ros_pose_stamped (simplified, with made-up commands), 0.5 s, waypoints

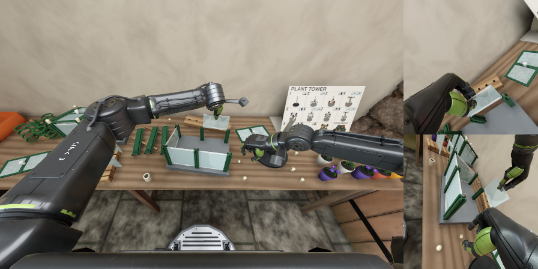R 419 -207 144, 0 1 -100, 67 74 0, 15, tips 15 25 124, 15 67 126, 6 44 74, -10 40 66, -21 39 59. L 594 -74 219, 8 -1 -100, -98 16 -8, 0, tips 15 -40 123, 23 -53 125, 6 -53 124, -10 -43 56, -22 -42 51. Base. Head 0 49. Camera 102 -2 651, 66 0 -75, 0 -100 0
right_pose: {position: {x: 0.4191, y: -0.2074, z: 0.1437}, orientation: {x: -0.359, y: -0.933, z: -0.003, w: 0.001}}
right_gripper: {position: 0.0149}
right_thumb: {thumb_x: 0.0147, thumb_y: 0.0255, thumb_z: 0.1243}
right_index: {index_x: 0.0153, index_y: 0.0671, index_z: 0.1255}
right_middle: {middle_x: 0.0063, middle_y: 0.0436, middle_z: 0.0742}
right_ring: {ring_x: -0.0097, ring_y: 0.0405, ring_z: 0.0658}
right_little: {little_x: -0.0209, little_y: 0.0394, little_z: 0.0595}
left_pose: {position: {x: 0.5936, y: -0.0736, z: 0.2194}, orientation: {x: -0.648, y: 0.760, z: -0.028, w: 0.027}}
left_gripper: {position: 0.0000}
left_thumb: {thumb_x: 0.0146, thumb_y: -0.0401, thumb_z: 0.1235}
left_index: {index_x: 0.0230, index_y: -0.0529, index_z: 0.1250}
left_middle: {middle_x: 0.0057, middle_y: -0.0527, middle_z: 0.1242}
left_ring: {ring_x: -0.0100, ring_y: -0.0432, ring_z: 0.0556}
left_little: {little_x: -0.0220, little_y: -0.0419, little_z: 0.0507}
base: {forward: 0.0000, left: 0.0000, turn_left: 0.000}
head: {pan: -0.001, tilt: 0.851}

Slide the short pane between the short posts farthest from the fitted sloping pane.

right_pose: {position: {x: 0.4192, y: -0.2074, z: 0.1436}, orientation: {x: -0.359, y: -0.933, z: -0.002, w: 0.001}}
right_gripper: {position: 0.0148}
right_thumb: {thumb_x: 0.0146, thumb_y: 0.0261, thumb_z: 0.1250}
right_index: {index_x: 0.0150, index_y: 0.0675, index_z: 0.1256}
right_middle: {middle_x: 0.0062, middle_y: 0.0434, middle_z: 0.0737}
right_ring: {ring_x: -0.0097, ring_y: 0.0405, ring_z: 0.0651}
right_little: {little_x: -0.0214, little_y: 0.0397, little_z: 0.0597}
left_pose: {position: {x: 0.5940, y: -0.0739, z: 0.2086}, orientation: {x: -0.648, y: 0.760, z: -0.028, w: 0.027}}
left_thumb: {thumb_x: 0.0159, thumb_y: -0.0570, thumb_z: 0.1165}
left_index: {index_x: 0.0216, index_y: -0.0446, index_z: 0.1218}
left_middle: {middle_x: 0.0052, middle_y: -0.0437, middle_z: 0.1189}
left_ring: {ring_x: -0.0101, ring_y: -0.0435, ring_z: 0.0555}
left_little: {little_x: -0.0216, little_y: -0.0419, little_z: 0.0507}
base: {forward: 0.0005, left: 0.0006, turn_left: 0.000}
